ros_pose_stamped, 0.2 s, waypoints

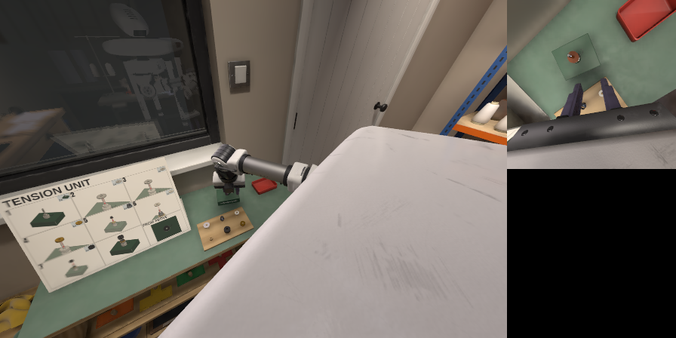R 603 -377 106, 20 -21 -96, -73 -68 0, 34. Base. Camera 225 -66 611, 50 -60 -62, -76 -64 0
pose: {position: {x: 0.6033, y: -0.3774, z: 0.1060}, orientation: {x: 0.908, y: -0.394, z: 0.133, w: 0.059}}
gripper: {position: 0.0337}
base: {forward: 0.0000, left: 0.0000, turn_left: 0.000}

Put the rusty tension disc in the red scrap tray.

pose: {position: {x: 0.6476, y: -0.3960, z: 0.1130}, orientation: {x: 0.915, y: -0.373, z: 0.142, w: 0.060}}
base: {forward: -0.0001, left: 0.0000, turn_left: 0.000}
